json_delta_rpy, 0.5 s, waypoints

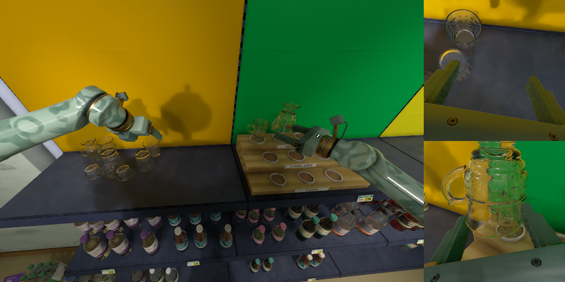R 526 -302 213, 83 55 -10, 56 -81 15, 67. L 544 208 196, 57 -15 -81, -17 -98 6, 87. Base. Camera 99 -5 499, 80 -5 -60, -6 -100 0

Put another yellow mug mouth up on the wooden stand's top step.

{"right": {"position": {"x": -29.4, "y": 182.6, "z": -38.2}, "rotation": {"roll": -1.2, "pitch": -0.2, "yaw": 14.0}, "grip": 0.52}, "left": {"position": {"x": -47.0, "y": -115.2, "z": 19.9}, "rotation": {"roll": -1.6, "pitch": -1.5, "yaw": -24.8}}, "base": {"forward": -0.1, "left": 0.2, "turn_left": 0.0}}
